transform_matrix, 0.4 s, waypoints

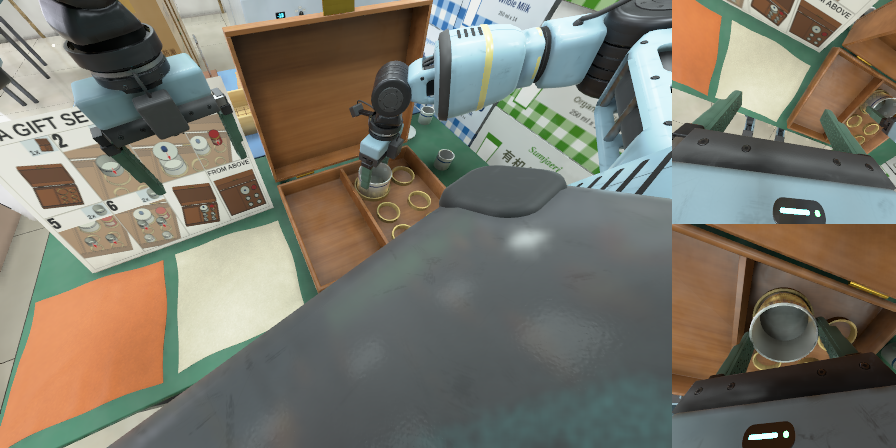R 466 -372 64, 0 0 -100, 31 -95 0, 84. L 499 -26 259, 0 0 -100, 0 -100 0, 110. Base. Head -36 58. Camera 188 -41 490, 42 -31 -85, -59 -80 0
right matrix: 0.951 0.308 -0.003 0.466 0.308 -0.951 0.004 -0.372 -0.001 -0.004 -1.000 0.064; gripper: 0.084
left matrix: 1.000 0.001 0.000 0.499 0.001 -1.000 0.000 -0.026 0.000 0.000 -1.000 0.259; gripper: 0.110
base: 0.000 0.000 0.000
head: -0.636 1.015

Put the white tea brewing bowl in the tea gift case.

right matrix: 0.950 0.313 0.002 0.466 0.313 -0.950 0.006 -0.372 0.004 -0.005 -1.000 0.063; gripper: 0.078
left matrix: 1.000 0.002 0.000 0.499 0.002 -1.000 0.001 -0.026 0.000 -0.001 -1.000 0.259
